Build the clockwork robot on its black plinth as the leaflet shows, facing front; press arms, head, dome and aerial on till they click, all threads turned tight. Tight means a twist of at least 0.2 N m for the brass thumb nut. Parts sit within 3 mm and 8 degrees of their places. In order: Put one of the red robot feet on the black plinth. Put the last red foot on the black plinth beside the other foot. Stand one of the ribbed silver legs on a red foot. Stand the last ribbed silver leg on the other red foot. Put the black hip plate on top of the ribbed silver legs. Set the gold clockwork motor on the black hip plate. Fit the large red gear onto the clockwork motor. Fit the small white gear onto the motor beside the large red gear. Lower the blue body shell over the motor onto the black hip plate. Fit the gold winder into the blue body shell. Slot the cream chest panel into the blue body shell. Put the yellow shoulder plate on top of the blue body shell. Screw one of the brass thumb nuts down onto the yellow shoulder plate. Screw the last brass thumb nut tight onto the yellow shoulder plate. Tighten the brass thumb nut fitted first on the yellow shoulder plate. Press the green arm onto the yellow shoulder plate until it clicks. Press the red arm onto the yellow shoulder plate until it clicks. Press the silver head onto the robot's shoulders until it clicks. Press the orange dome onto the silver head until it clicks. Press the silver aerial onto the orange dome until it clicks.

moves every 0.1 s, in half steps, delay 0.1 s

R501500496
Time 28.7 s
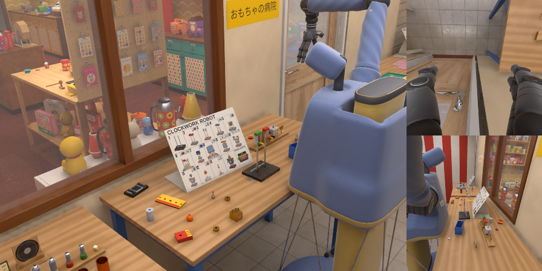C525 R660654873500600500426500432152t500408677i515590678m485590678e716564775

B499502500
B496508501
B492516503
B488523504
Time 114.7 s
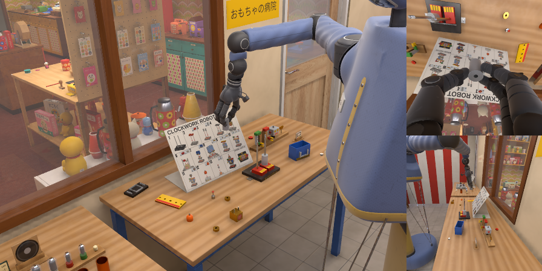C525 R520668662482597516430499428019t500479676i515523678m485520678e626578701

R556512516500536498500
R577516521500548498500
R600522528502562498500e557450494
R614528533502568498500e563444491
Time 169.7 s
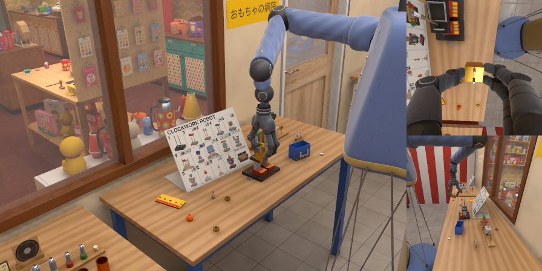C525 R556693634499600499569501427035t500471676i515528678m485528678e590570728

R519454609500498498500e621458565
R509462608e612470551
R502476605e598478540
R497500589502498498500e567470523
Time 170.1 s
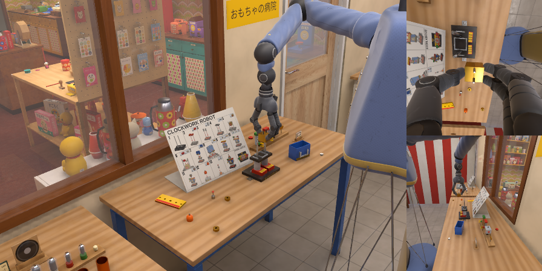C525 R561682661500600499570500428035t500471676i515528678m485528678e622561745

R496528567e536484512
R496560536e512520509
R499586512
R502588500e491566504
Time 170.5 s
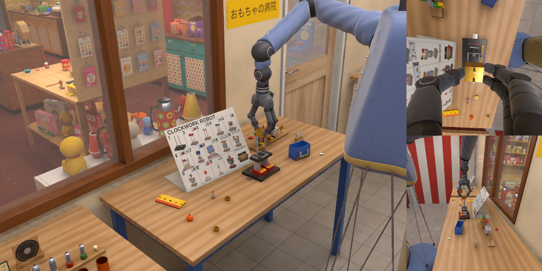C525 R560691674501600499571499429035t500471676i515528678m485528678e625564746

R501574496e493560503
R501554496
R501536494
R501518496500500502500
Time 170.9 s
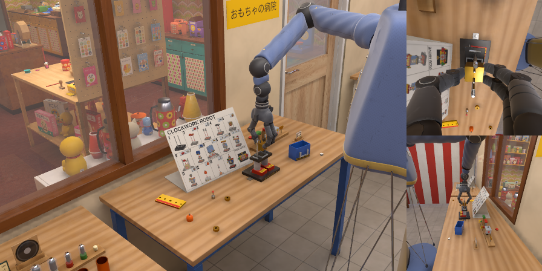C525 R560705675501600500571499429035t500471676i515528678m485528678e624573746

R503506497
hold
hold
R498500498
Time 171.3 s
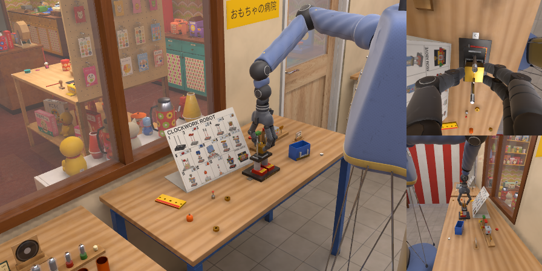C525 R561707674500600500571500429035t500471676i515528678m485528678e624575747

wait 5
R501500496
hold
hold
R502506498500502500500
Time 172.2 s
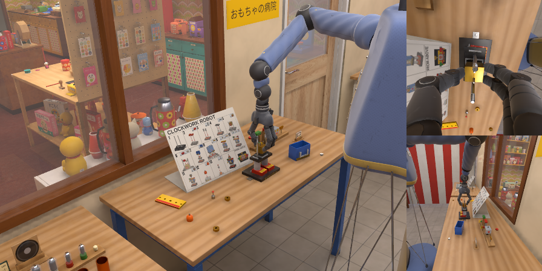C525 R560707674500600499571500429035t500471676i515528678m485528678e624575746

R504514499
R502514498498502500500
R500512498
R499512496
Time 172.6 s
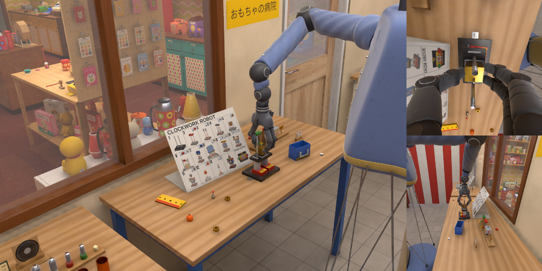C525 R561710675500600498569499428035t500471676i515528678m485528678e624577747

R499514496
hold
hold
hold
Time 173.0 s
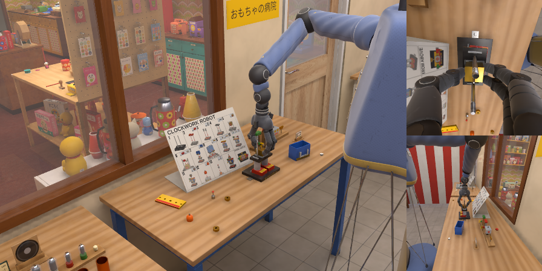C525 R560712674500600498570499428035t500471676i515528678m485528678e624578746

hold
R501502496t500507498i500495499m500495499
Rt500499500i500499500m500499500
Rt500498500i500501500m500501500
Rt500498500i500503500m500503500
Rt500497500i500504500m500504500
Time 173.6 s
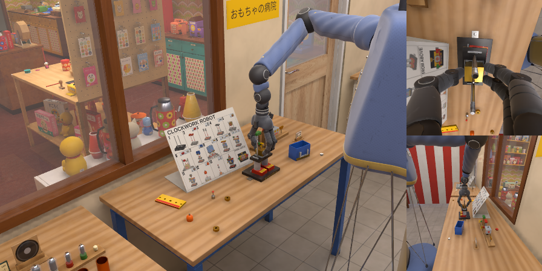C525 R561712674500600498569499428039t500468676i515530678m485530678e624578746

Rt500494500i500506500m500507500
Rt500495500i500505500
Ri500504500
hold
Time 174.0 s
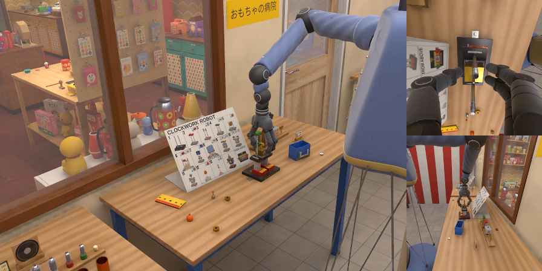C525 R561712674500600498569499428051t500462676i515536678m485536678e624578746

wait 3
Rt500497501i500503501m500503501
Rt500484505i500516504m500516504
Rt500470505i500532504m500532504
Rt500457500i500545499m500545499
Rt500465497i500533497m500533497
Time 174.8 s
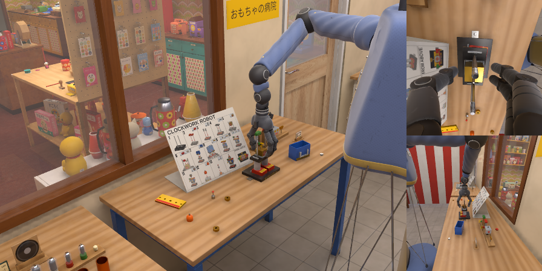C525 R561712674500600498569499428098t500439682i515560683m485560683e624578746

Ri500523495m500522495
Rt500488496
Ri500505499
Rt500497499
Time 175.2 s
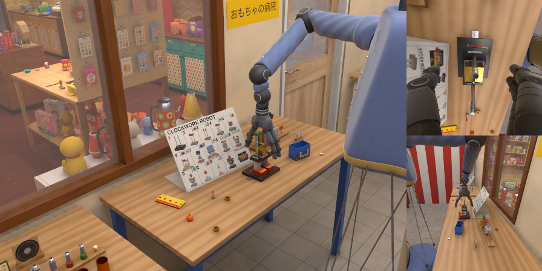C525 R561712674500600498569499428152t500409677i515590678m485589678e624578746

R500492498t500508500i500490500m500491500
R502480498t500513500i500488500m500488500
R502468498t500511500i500489500m500488500
R500456498t500509500i500489500m500489500e506466501
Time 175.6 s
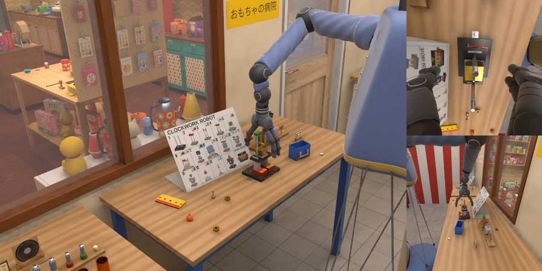C525 R561709674500600498569499428138t500418677i515580678m485579678e625576747

R502450500t500507500i500489500m500488500
R507454506502502500500t500506500i500489500m500489500
R517466518500504500500t500506500i500489500m500489500
R525476534500506500500t500507500i500489500m500488500
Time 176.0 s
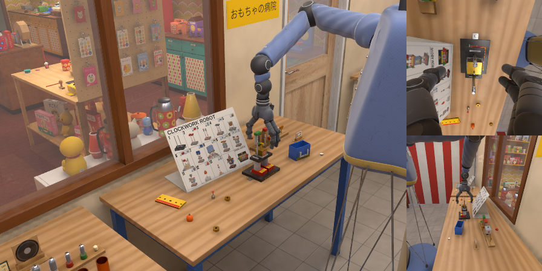C525 R562699676499600499569500427116t500427677i515567678m485565678e630569748

R531490548500508498500t500508500i500489500m500488500
R532500560500512498500t500509500i500489500m500488500
R526506569500514500500t500509499i500488499m500488496e572502516
R516506575502514500500t500509499i500488494m500488491e566498514
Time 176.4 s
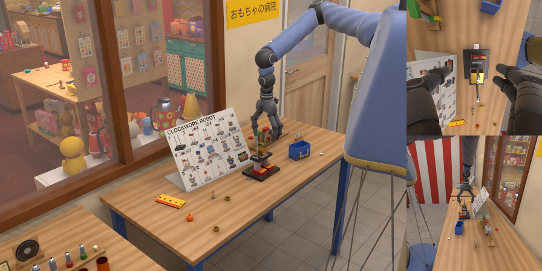C525 R567697686500600498564499423095t500436677i515555678m485553678e641569751

R506504577502514500500t500509500i500488489m500487485e555500510
R499506578500516498500t500509500i500487484m500488486
R497506579500518498500t500511496i500489488m500489491
R493504578502518500500t500512490i500490493m500492497
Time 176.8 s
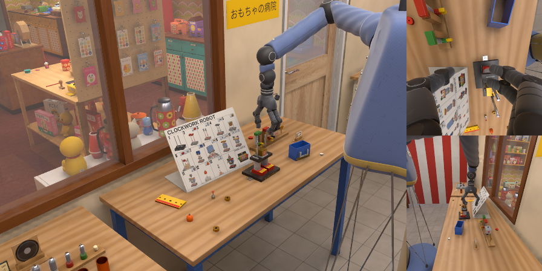C525 R569698703500600498555499416066t500447677i515537667m485535663e654570754

R492504576502518500500t500512486i500498498m500496499
R487504577502518500500t500512487i500496500m500497500e516498501
R487504577502518500500t500510492i500497500e510496500
R487504577502518500500t500507496
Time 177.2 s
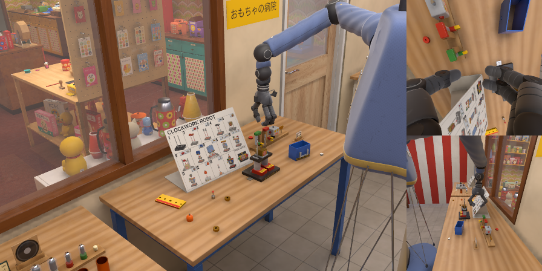C525 R567699724500600498541498409040t500465661i515529660m485527660e660570755

R485504577502518500500t500501501
R485504577502518500500t500498502i500495498m500496498
R487510577502520500500t500503500i500499500m500500499
R488516575502518500500i500501500m500501500
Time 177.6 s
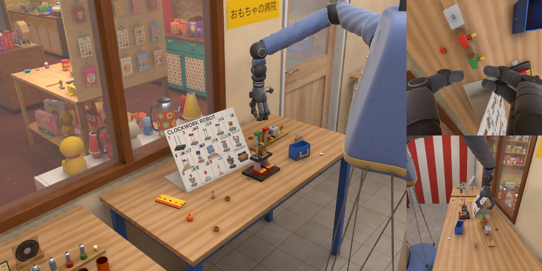C525 R564701742500600498527498404034t500468660i515525659m485525659e661572755

R486522573502518500500e484506499
R487530571504518501500t500501499e478510497
R490540565504516501500e476518497
R492550558502514500500
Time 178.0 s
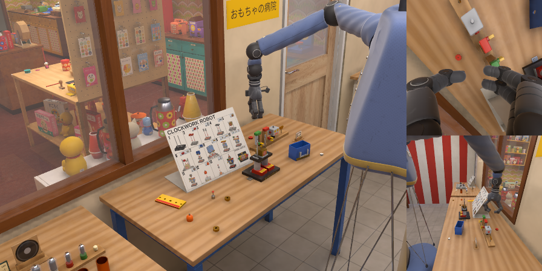C525 R561707759500600499514499401032t500472659i515527660m485526660e656574754

R492554547502514500500
R492560535502512502500
R495558523502510502500
R499554514502508500500
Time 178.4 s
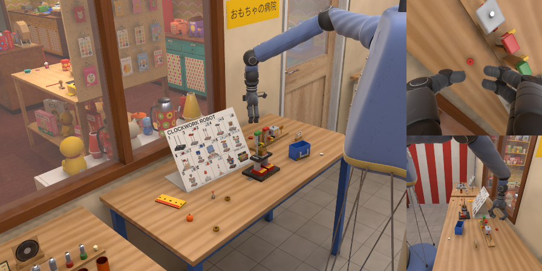C525 R560719770500600499504499400032t500472659i515527660m485526660e651581754

R499546506502506500500
R500540502502506502500e486514497
R502532498e490510498
R500520498e494512499
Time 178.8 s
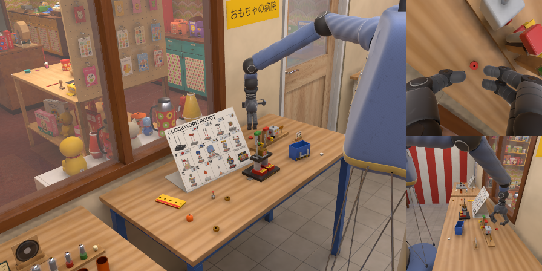C525 R559729772500600499499499400032t500472659i515527660m485526660e647585753

R500514498502502500500
R500506498
hold
hold
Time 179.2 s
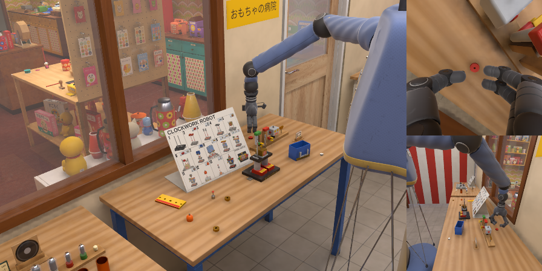C525 R559732772500600500498500400032t500472659i515527660m485526660e647586753

hold
hold
R498518498
R496538499
R496548499
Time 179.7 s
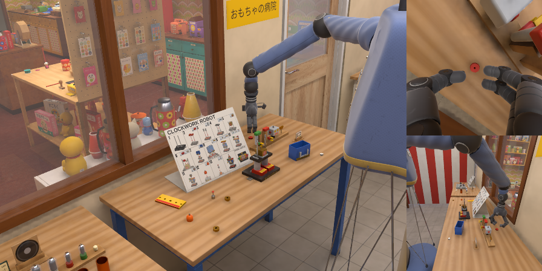C525 R559735772500600500498500400032t500472659i515527660m485526660e645588752

R500546498
R501536496
R500522498
R500508498
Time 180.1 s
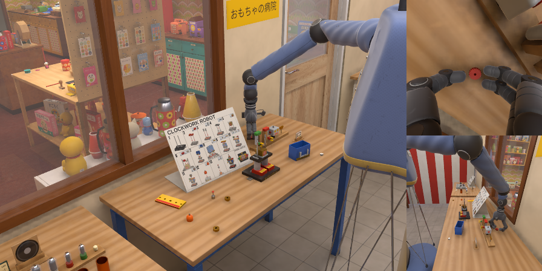C525 R558744772500600500498500400032t500472659i515527660m485526660e642593751

hold
hold
hold
R500502498
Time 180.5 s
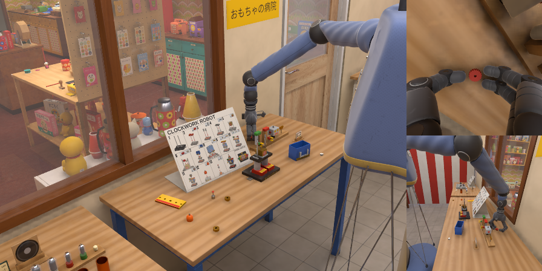C525 R558744772500600500498500400032t500472658i515527660m485526660e643593751

R500504498
R500500498
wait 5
Rt500502500i500499500m500499500
Rt500505500i500495500m500495500
hold
Ri500496500m500495500
R503502497t500502500i500496500m500495500
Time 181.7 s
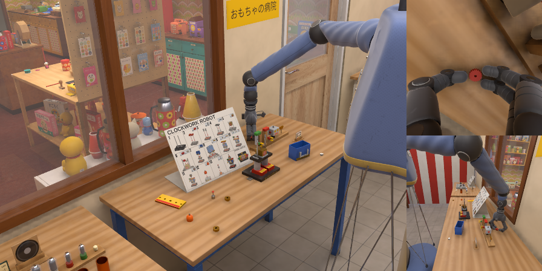C525 R558745772500600500498500400024t500476658i515523660m485523660e642594751

Rt500502500i500496500
Rt500503500i500496500m500496500
R500502498t500503500i500496500m500496500
Rt500504501i500496501m500496501
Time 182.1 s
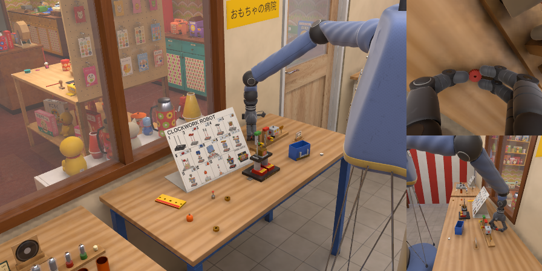C525 R559745772500600500498500400017t500478658i515519660m485518660e643594751

Rt500498500i500499500m500501500
Rt500500499m500499499
Rt500502498i500499498m500498498
R500500498i500499499m500498499
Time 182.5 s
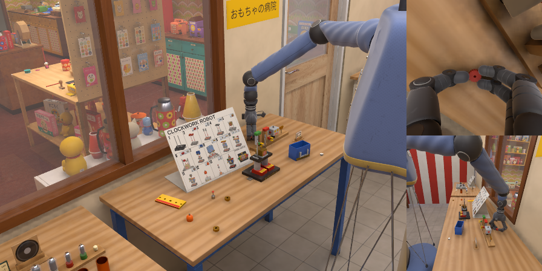C525 R558745772500600500498500400015t500479658i515517659m485517659e643594751

Rm500498500
Ri500498500
hold
Rt500503500
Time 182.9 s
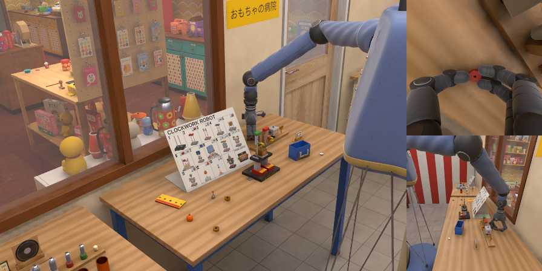C525 R558745772500600500498500400015t500479658i515517660m485516660e643594751

hold
R500498498
R500492498
R501476496
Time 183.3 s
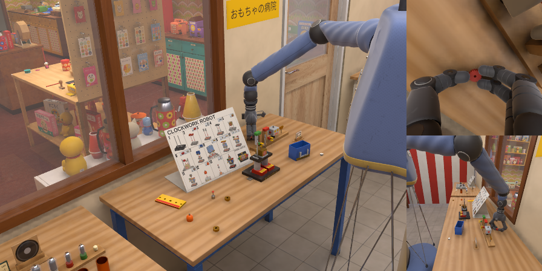C525 R558744772500600500498500400014t500480658i515517660m485517660e643593751

R503460497500498500500
R501432488500494500500m500497499
R500402473500490500500
R503392449500486498500e529444508
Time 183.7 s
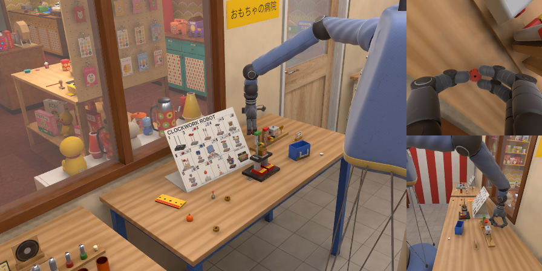C525 R558729769499600500503500400014t500480658i515517660m485517660e649586753

R504400423500482498500e523444507
R500412404500480498500
R503426392498478498500
R502436386498476498500
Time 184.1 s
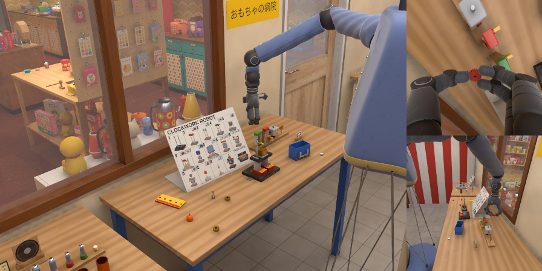C525 R558710749499600501518501402014t500480658i515517660m485517660e655576754

R501442382498474498500e490472498
R502446378498472498500e480470496
R502448376498472498500e475474494
R502448376498474500500e471476494
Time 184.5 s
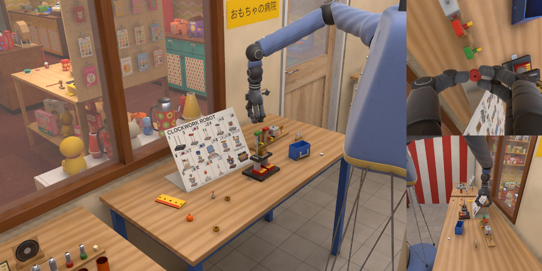C525 R558699727499600501535501406014t500480658i515517660m485517660e653571754

R502450378498474498500e459474491
R501454375498474498500e451474489
R501458373498476498500e442480485
R503470374498478498500e436482484
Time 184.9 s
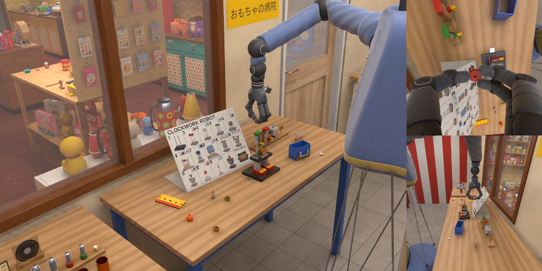C525 R558687697499600501554501416014t500480658i515517660m485517660e642564751

R502490380498480498500e427490480
R501522400498484500500e429510478
R502552425498488500500
R502572455498492500500
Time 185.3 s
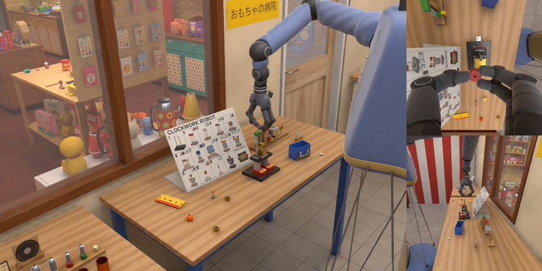C525 R558690675500600501564501423014t500480658i515517660m485517660e626565747

R500578480498496500500
R501564494
R501546496e496526499
R501526496e498510500
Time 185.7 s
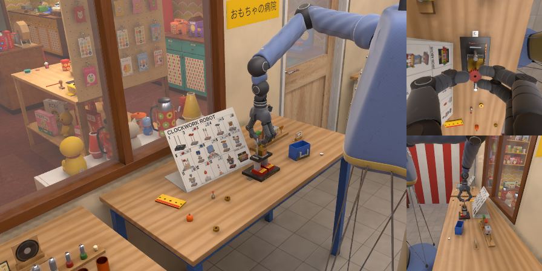C525 R558703673501600500566500425014t500480658i515517660m485517660e622573746

R501510496
hold
hold
hold
Rm500496498
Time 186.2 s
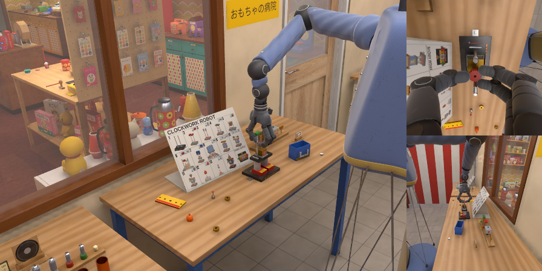C525 R558706673500600500566500425014t500480658i515517660m485517660e621575746

hold
hold
R500504498496500499500
R502510498494498499500
R503512497496498499500
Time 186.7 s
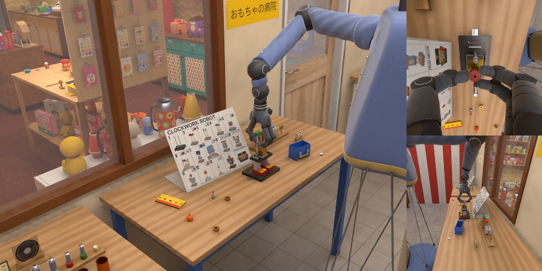C525 R558706673500600498566498425014t500480658i515517660m485516660e622575746

R501510496498500500500
R499510496
R499512496
hold
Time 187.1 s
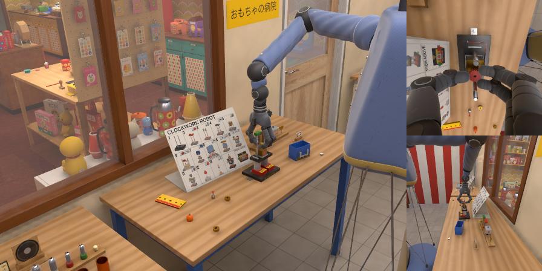C525 R558709673501600497566497425014t500480658i515517660m485516660e623577746

hold
hold
hold
R500510498
R502520498
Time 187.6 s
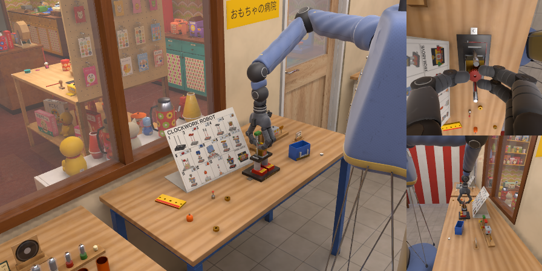C525 R558709673501600497566497425014t500480658i515517660m485516660e622578746

R502516498
hold
hold
Rt500501499m500497498
Rt500501500i500499500m500499500
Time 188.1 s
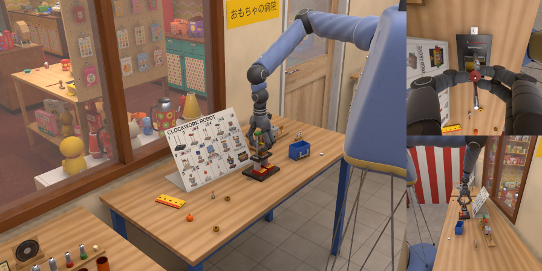C525 R558712673501600497566497425014t500480658i515517660m485516660e622579746

Rt500499500i500501500m500501500
Rt500498500i500503500m500503500
Rt500496500i500504500m500504500
Ri500504500m500504500
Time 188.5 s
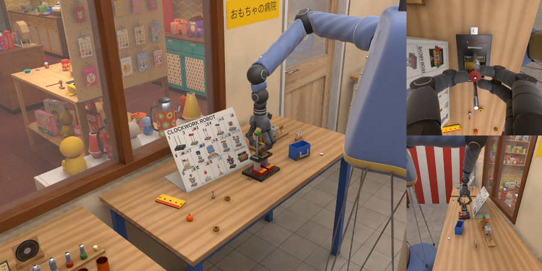C525 R558712673501600497566497425017t500479659i515518660m485518660e622579746

Rt500498500i500503500m500504500
hold
hold
hold
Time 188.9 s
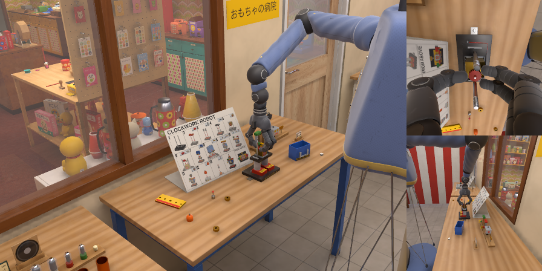C525 R558712673501600497566497425024t500476659i515522660m485523660e622579746

R500476498
R502448498
R511426505500504500500e525450507
R527418510500506500500
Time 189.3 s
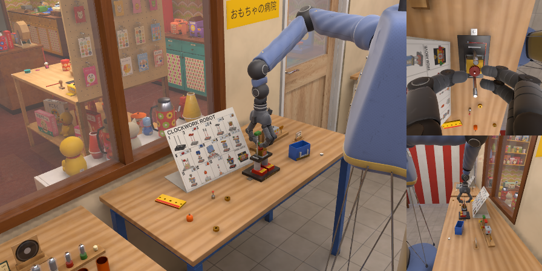C525 R559702674500600497565497424024t500476659i515522660m485523661e626573747

R557434523502508498500
R585460535502510498500
R603488545500512498500
R614508549500514498500e636512525
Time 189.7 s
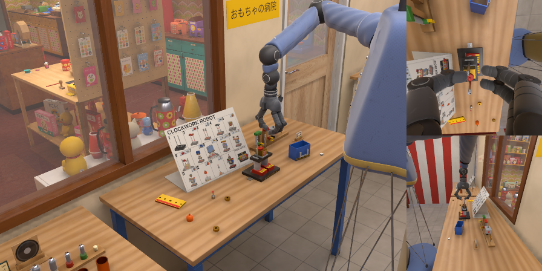C525 R576692681500600497559498420024t500476659i515522660m485523660e647569753

R616524548502516498500e639518520
R615530547502518498500e641528510
R615534547502518498500e649530504
R613536545502518498500e654528490
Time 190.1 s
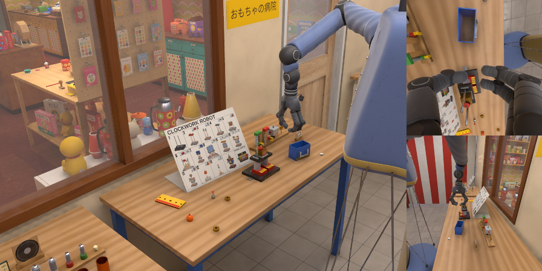C525 R599697690500600498550498413024t500476659i515522660m485523660e671572755

R611536545502518500500e655526485
R609540544502516498500e651530475
R607542546502516498500
R603554543502516500500
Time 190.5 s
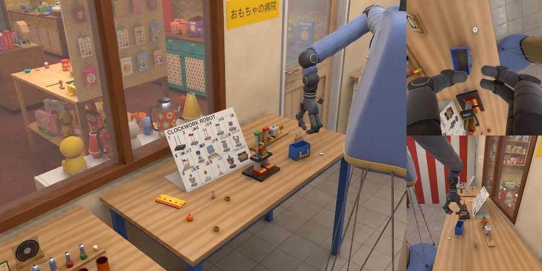C525 R626707702500600499536499407024t500476659i515522660m485523660e713580750

R594566537502514500500
R581574532502512500500
R557574523502510500500
R536570514502508500500
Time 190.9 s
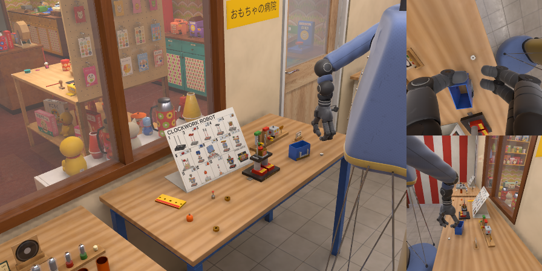C525 R644722710500600500527500404024t500476659i515522660m485523660e732584743

R519556506
R506538501500502500500
R501520496
R501508496
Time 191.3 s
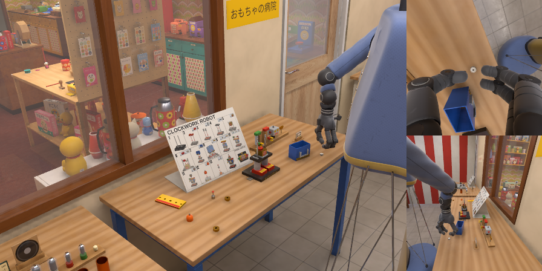C525 R647732711501600500525500403024t500476659i515522660m485523660e729584744

hold
hold
hold
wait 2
R498500498
